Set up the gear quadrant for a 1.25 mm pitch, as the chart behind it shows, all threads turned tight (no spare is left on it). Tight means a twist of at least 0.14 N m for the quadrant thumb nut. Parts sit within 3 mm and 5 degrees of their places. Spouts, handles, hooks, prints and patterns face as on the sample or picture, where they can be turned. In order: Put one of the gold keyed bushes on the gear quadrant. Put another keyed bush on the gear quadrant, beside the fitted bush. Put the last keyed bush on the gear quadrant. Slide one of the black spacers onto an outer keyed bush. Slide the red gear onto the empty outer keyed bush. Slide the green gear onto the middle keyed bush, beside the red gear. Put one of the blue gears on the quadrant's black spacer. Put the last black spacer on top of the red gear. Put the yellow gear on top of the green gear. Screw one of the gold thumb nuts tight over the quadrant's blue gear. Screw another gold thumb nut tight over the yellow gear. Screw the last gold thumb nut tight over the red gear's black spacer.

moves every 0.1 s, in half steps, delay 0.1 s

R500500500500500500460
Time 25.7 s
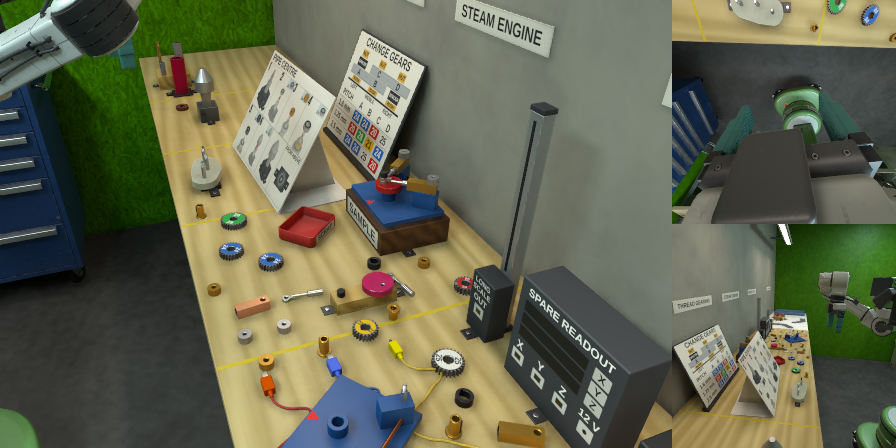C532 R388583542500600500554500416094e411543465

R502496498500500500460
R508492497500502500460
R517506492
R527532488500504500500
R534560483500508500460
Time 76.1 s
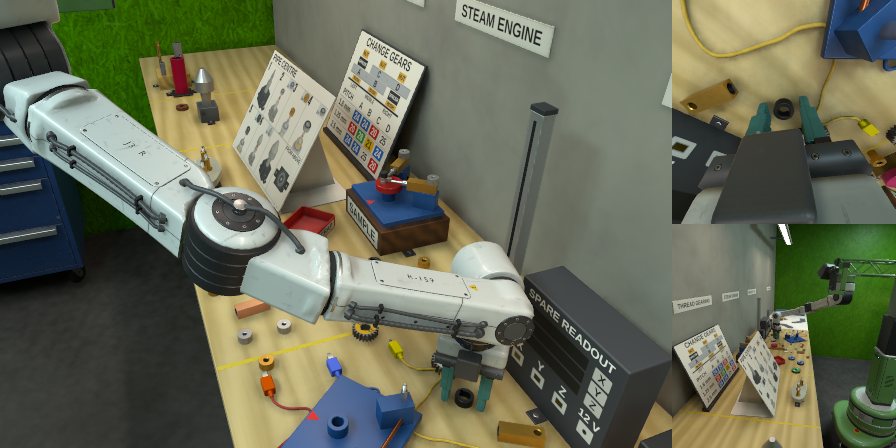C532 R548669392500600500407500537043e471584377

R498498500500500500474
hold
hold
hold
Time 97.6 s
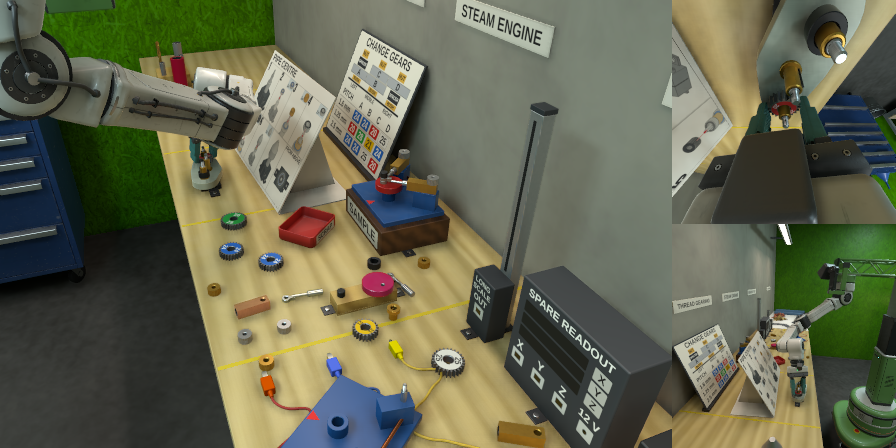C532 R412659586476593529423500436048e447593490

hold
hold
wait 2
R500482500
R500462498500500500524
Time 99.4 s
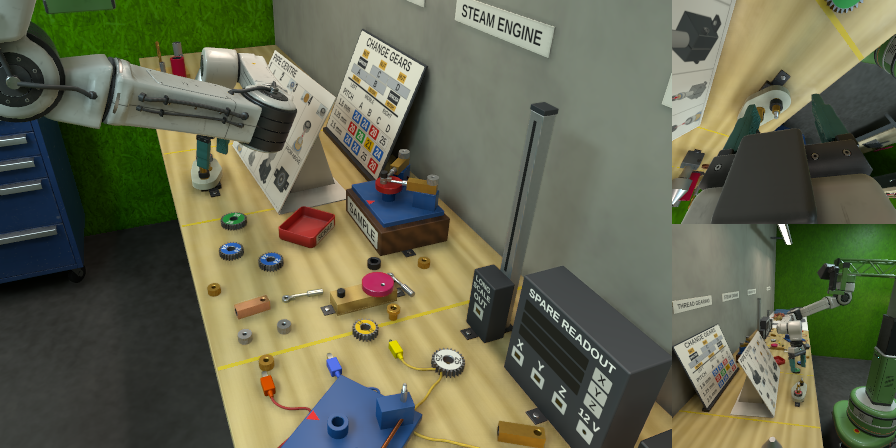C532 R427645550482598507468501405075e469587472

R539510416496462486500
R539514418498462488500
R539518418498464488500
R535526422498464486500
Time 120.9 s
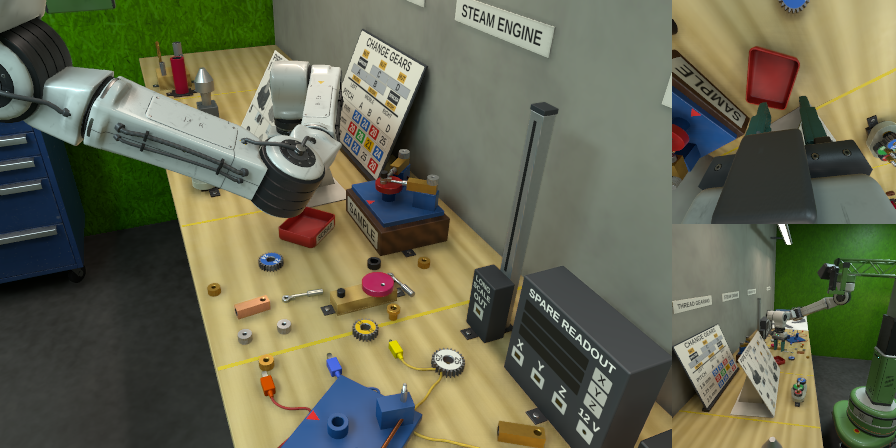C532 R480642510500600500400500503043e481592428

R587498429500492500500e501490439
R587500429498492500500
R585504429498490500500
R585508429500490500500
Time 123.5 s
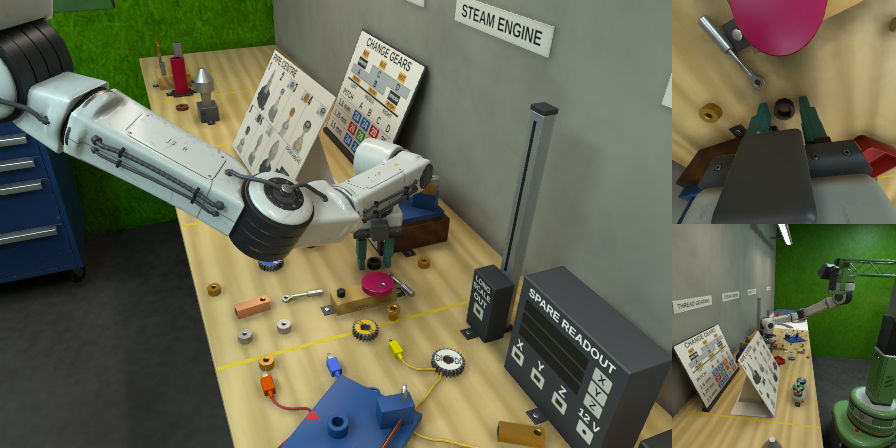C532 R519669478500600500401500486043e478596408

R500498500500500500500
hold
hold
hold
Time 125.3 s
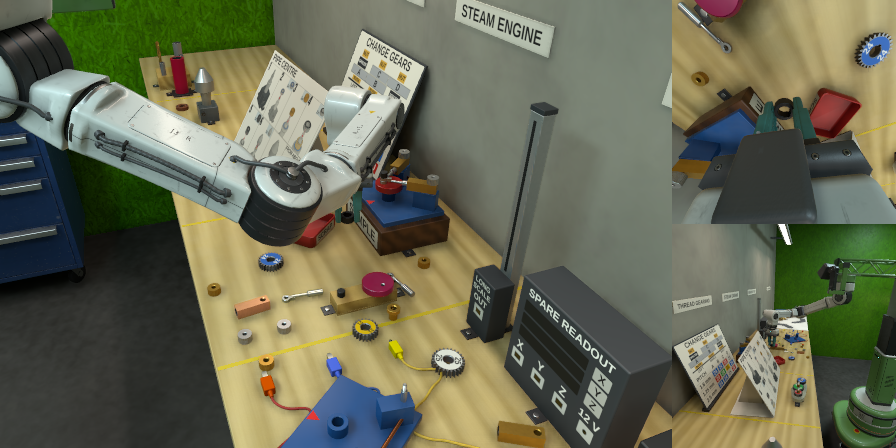C532 R503647490501600500400501500026e481591410

R415496569500516500500
R415496569500516500500
R415494569500516500500e491518568
R417494570500516500500e488518572
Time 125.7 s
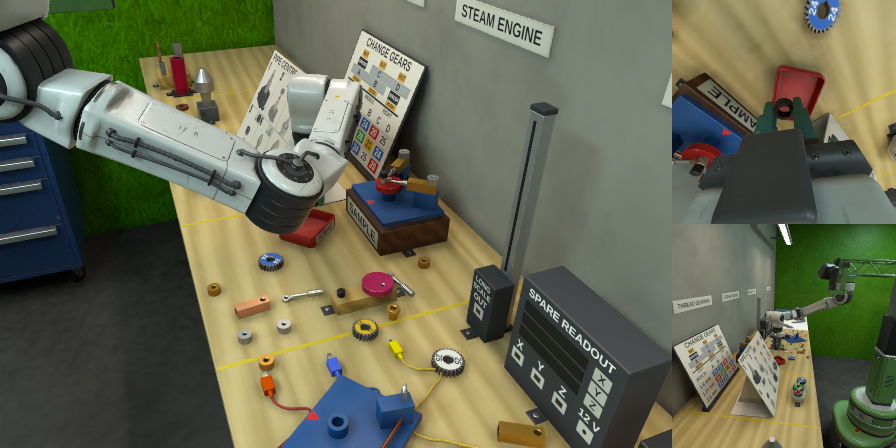C532 R485646504500600500401500512026e481593422

R419494572500514500500
R420496574500514500500
R420496574500516502500
R422494576500516502500
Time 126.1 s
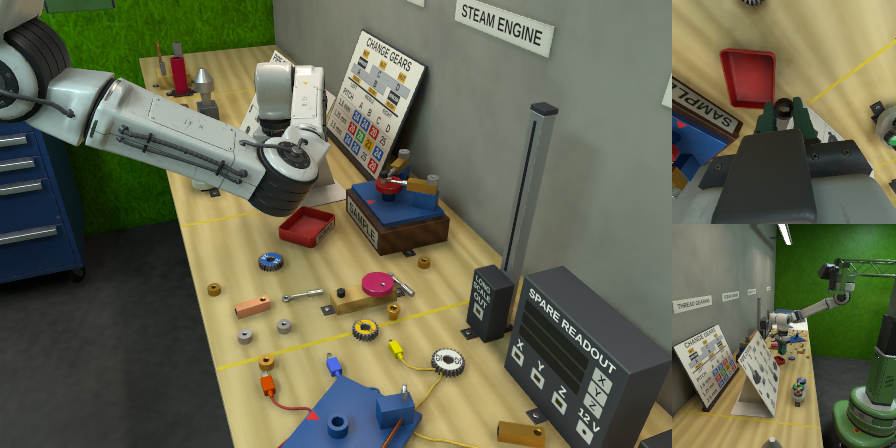C532 R468645520500600500403500523026e478596438

R424494577502516500500
R426494579502514500500e466502588
R429496581500514500500
R429496583500516500500
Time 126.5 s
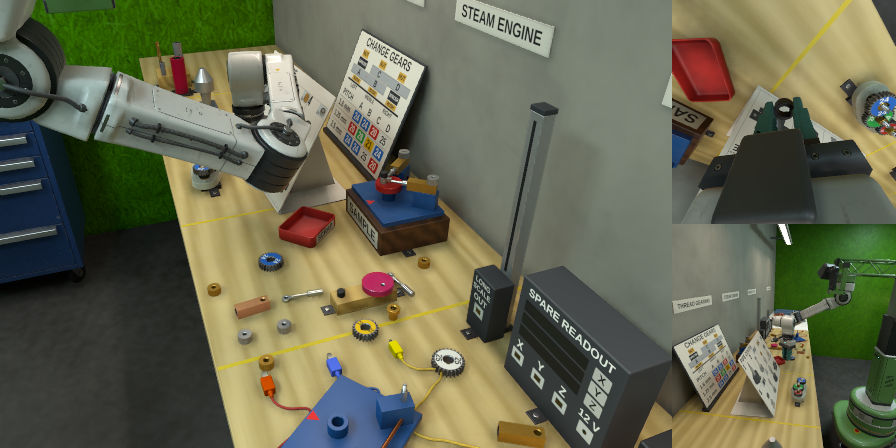C532 R449644538500600500406500535026e470596462

R429494585502516500500
R431494584502516500500
R433494584502516500500
R435494586502514500500
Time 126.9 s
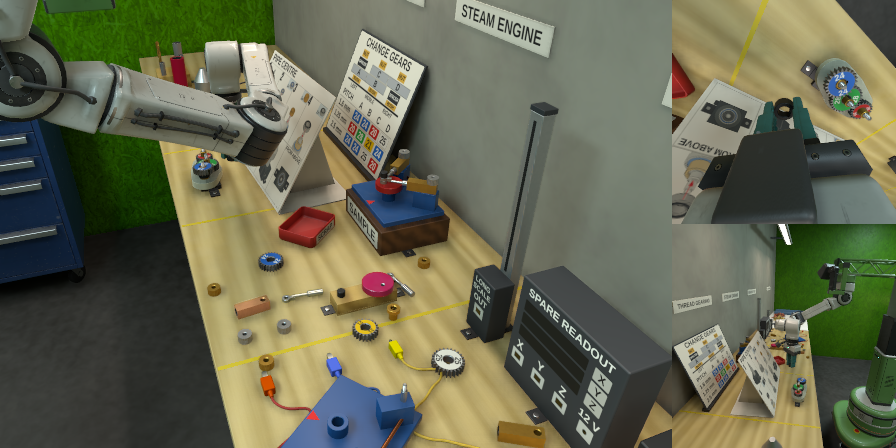C532 R435643556500600500411500546026e459591481

R435496586500514500500
R435496586502516500500
R435504584502516500500
R440514579502514500500
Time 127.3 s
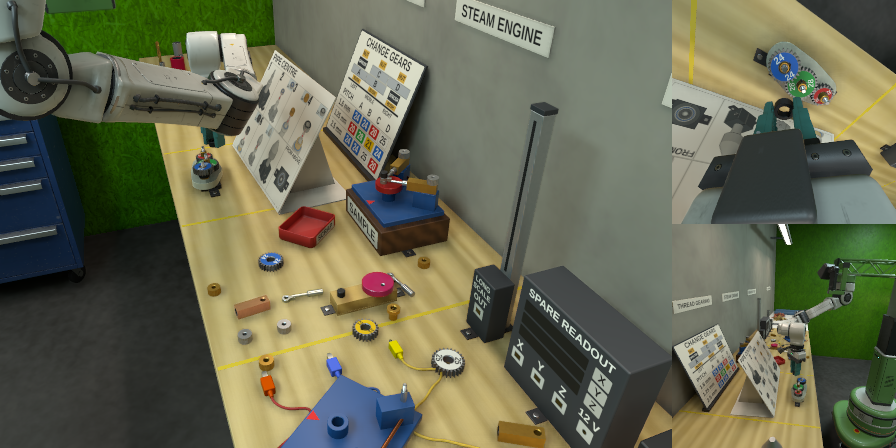C532 R420643575500600500417500556026e443584498

R457528557502510498500
R478536531502508500500
R494536515
R499530504
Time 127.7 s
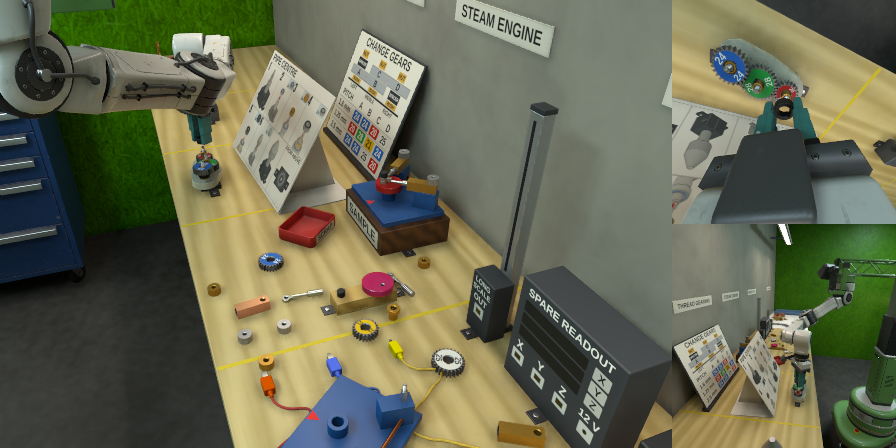C532 R413649585500600500421500562026e431582505

R500518500
hold
hold
hold
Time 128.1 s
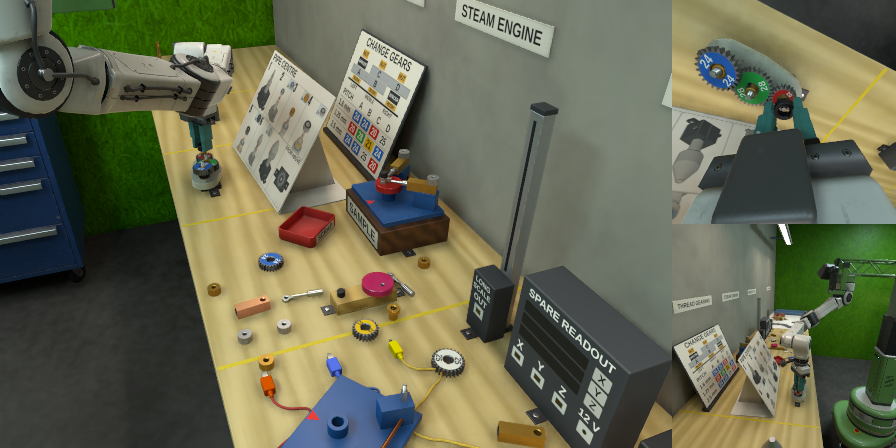C532 R412652585500600500421499562026e431583505

hold
R502502500
R502504500
R500508498
R498510498
R500510500
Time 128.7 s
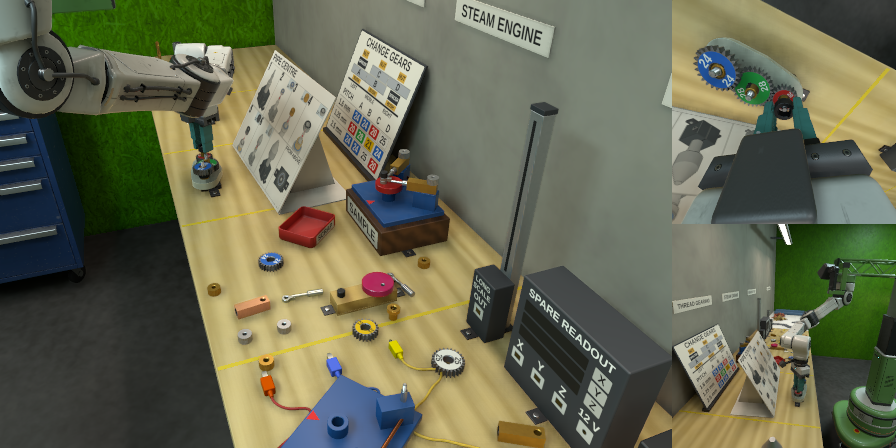C532 R413653585500600500421499562026e431583505

R500510500
R500510500500502498500
R500512500500504498500
R500510500500506500500
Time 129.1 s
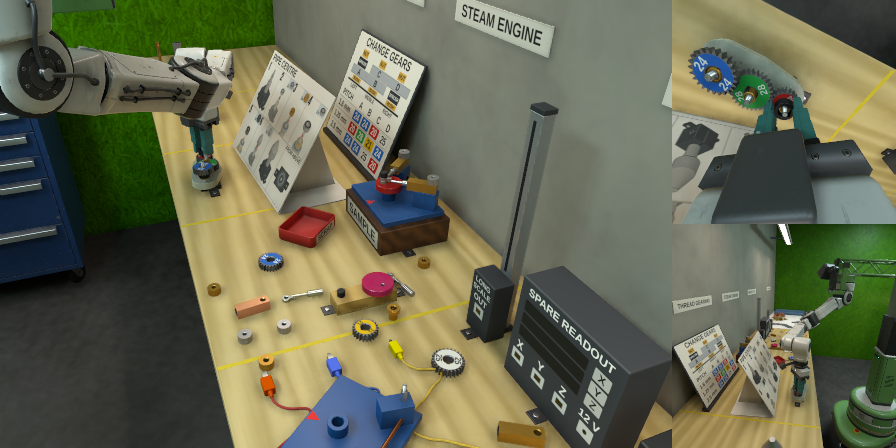C532 R413656585500600500422500562026e429584505

hold
hold
R500502500500500500510
R500502500500500500509
hold
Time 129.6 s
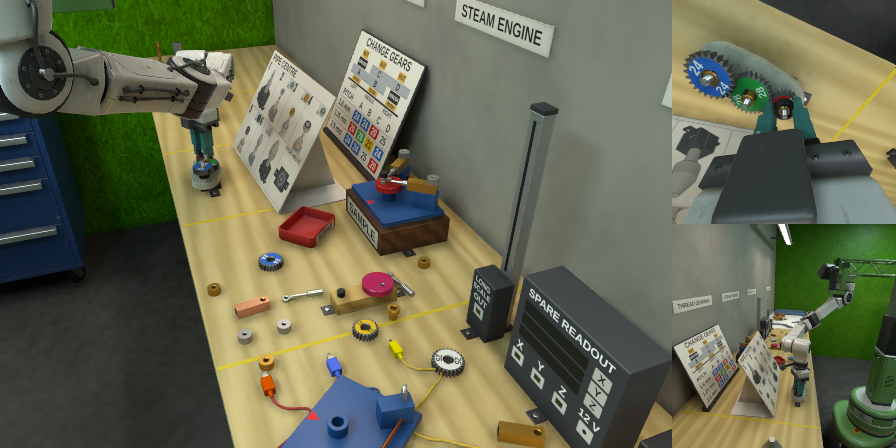C532 R413657585500600500423500564026e429584505

hold
hold
hold
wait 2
R500482500
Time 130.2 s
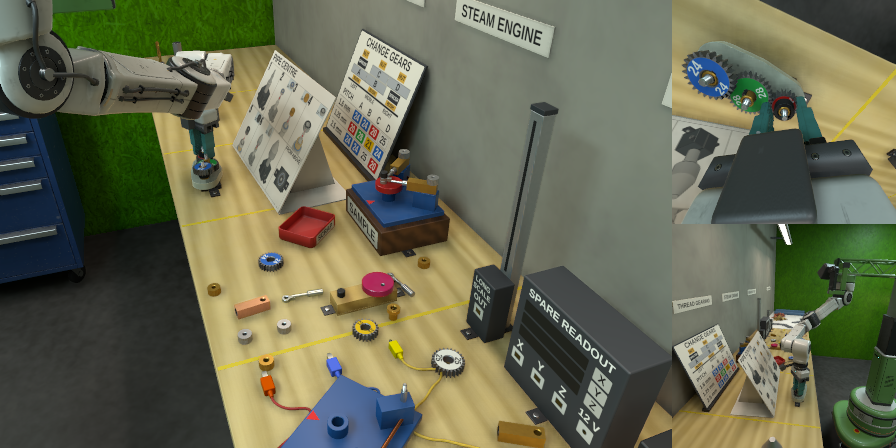C532 R413657585500600500423500564035e429584505

R500464498500500500526
R505448493500498500500e525494492
R510444482500496500500e536500485
R528452456500494500500
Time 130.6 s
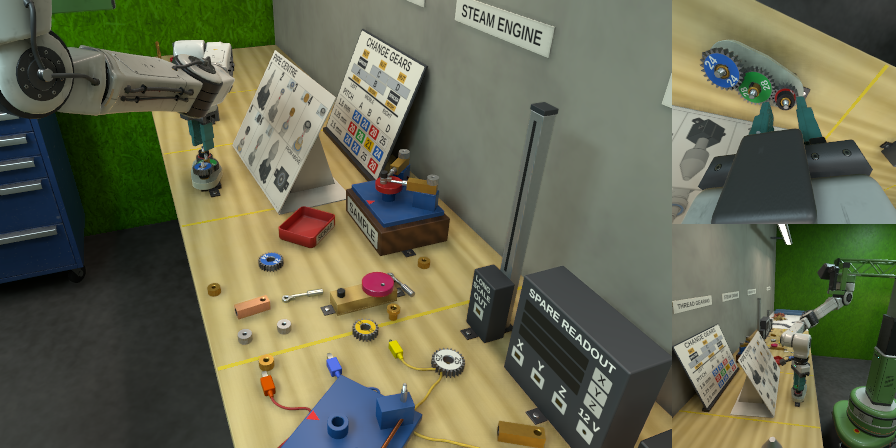C532 R413649584500600500423500563040e432583504

R545468429500490500500
R556486411498488500500
R559496405498488500500
R561502403498488500500
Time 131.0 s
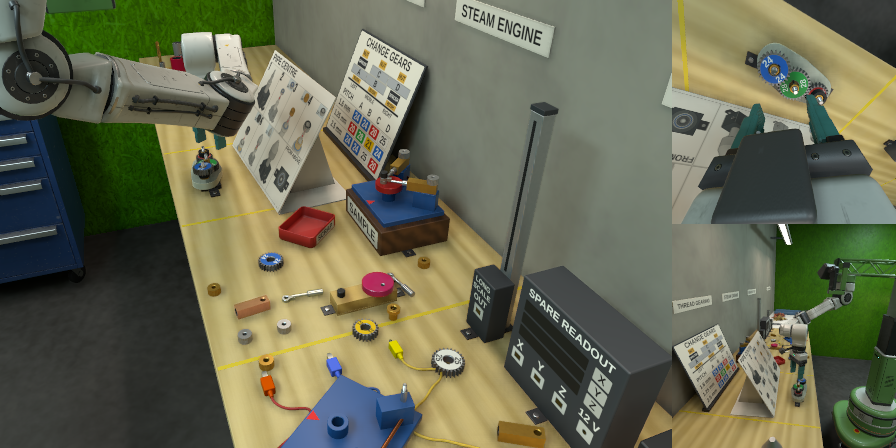C532 R423643569500600501418500558061e448588493

R561504403498488500500e564536410
R559504405498488500500
R559504405498488500500
R561504404498488500500e560502407
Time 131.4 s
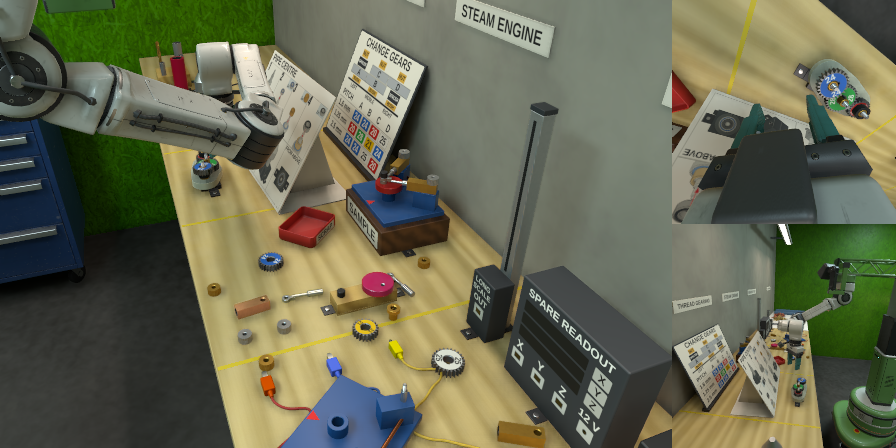C532 R436644549500600501414500550061e462595474

R561504403498488500500e557496403
R561504403498488500500
R561504404498488502500
R561504404498488500500e536490396
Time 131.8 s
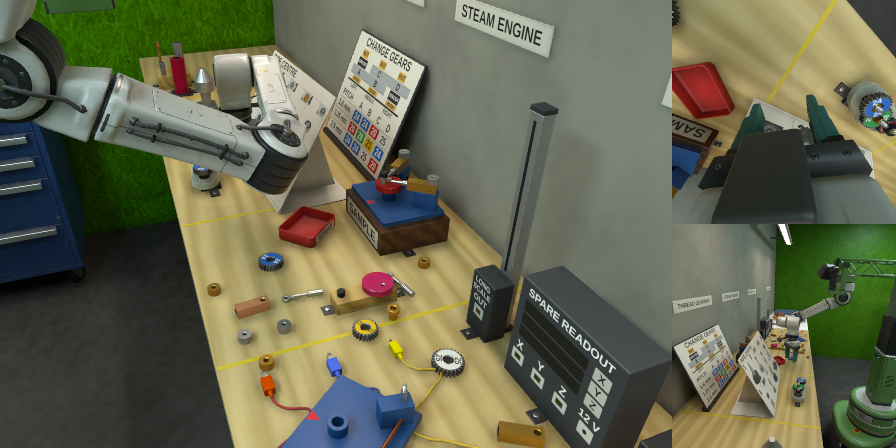C532 R450645526500600500409500542061e475596448

R561504404498488500500e536476396
R559504405500488500500e528478395
R559504405500488500500e515488393
R559502405498488500500e506490396
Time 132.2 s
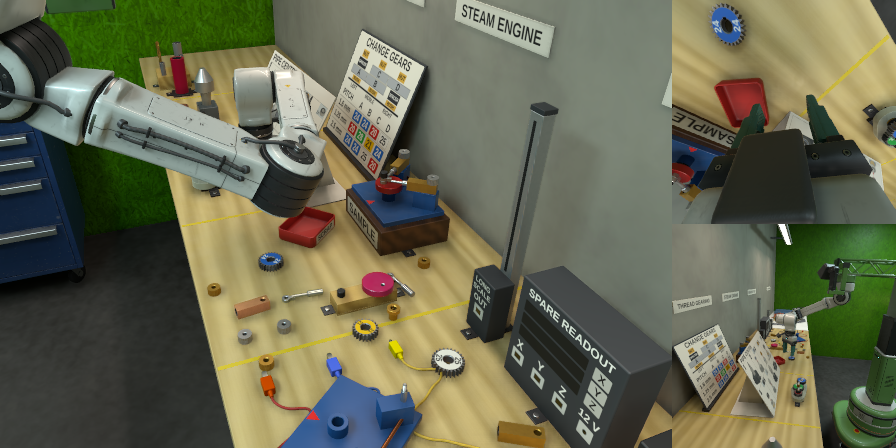C532 R461646509500600501406500534061e480593431

R562502406498488500500
R562502406500488500500
R560502407500490500500
R559502405498490500500
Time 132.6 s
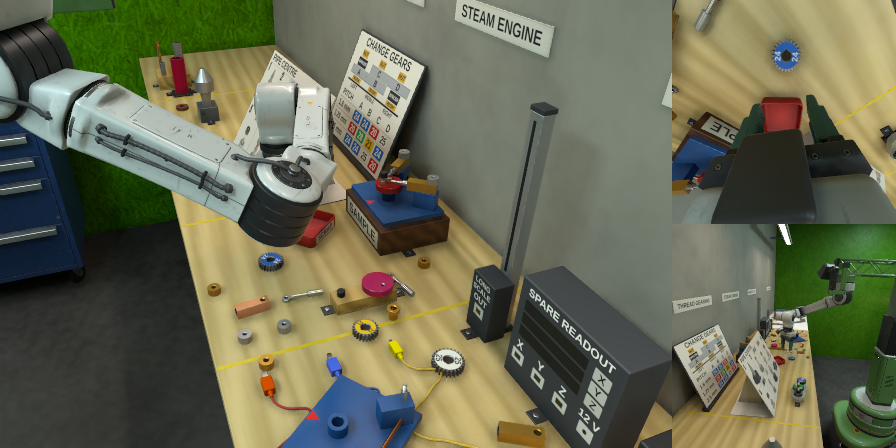C532 R475646489500600501403500526061e481590409

R559502405498488500500e477484410
R561502404500488500500
R560504407500488500500
R560504407500488500500
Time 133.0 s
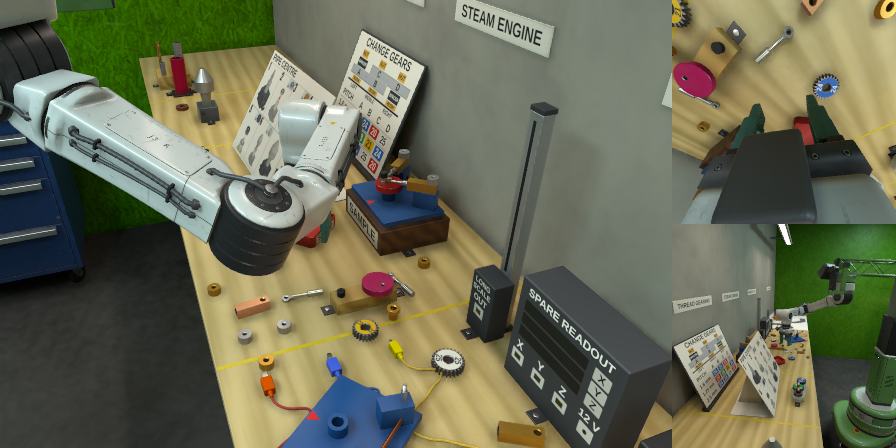C532 R487647468500600500402500518061e476587389

R562502406500488500500
R561502404500488500500e467484438
R559506405498488500500e468488446
R558514407498490500500
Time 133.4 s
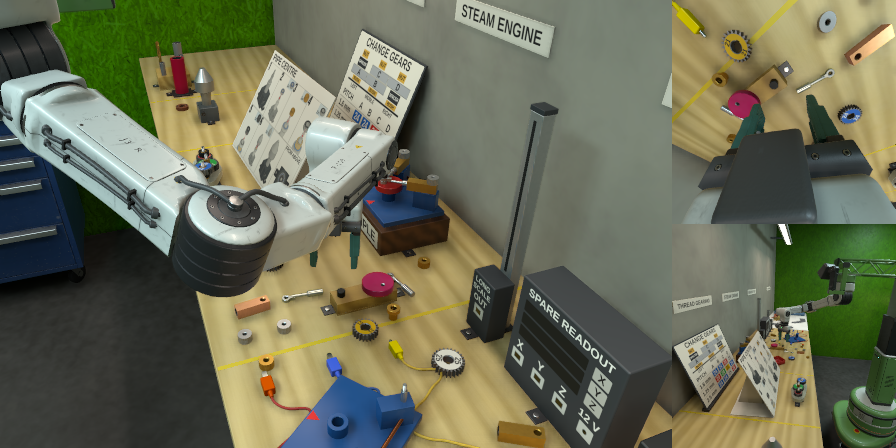C532 R502648446500600500400500508061e468581371

R556522413500490500500
R545534429500490500500
R531544451500492498500
R515538476500494498500
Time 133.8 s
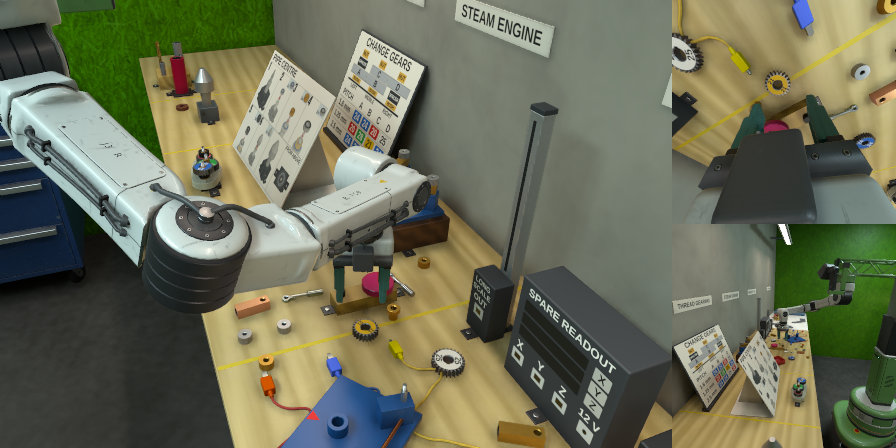C532 R512655431500600500400500501061e463581365

R505526491
hold
hold
hold
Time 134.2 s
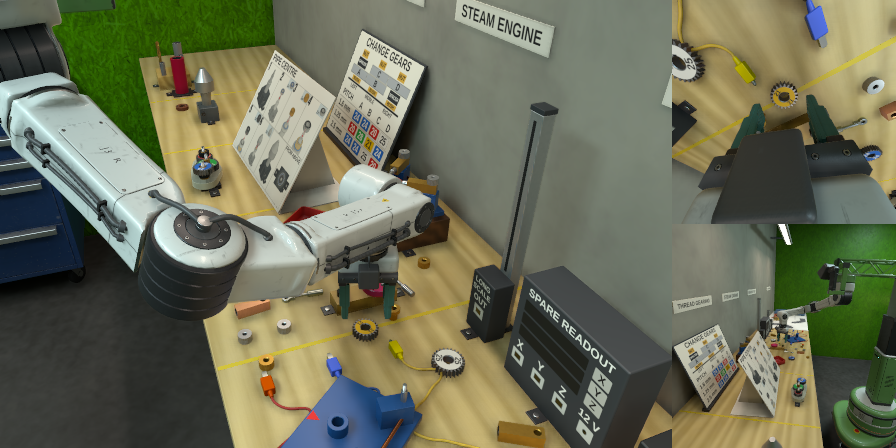C532 R512658430500600500400500500061e463583365

R500500500
hold
R500506500
R500518500
R500530500
R500536500
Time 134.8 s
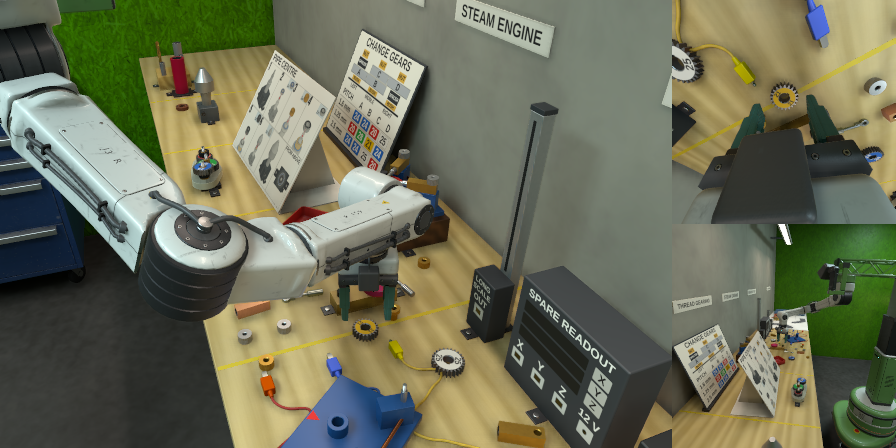C532 R512661430500600500400500500061e463584366

R500536498
R500532498
R498522500
hold
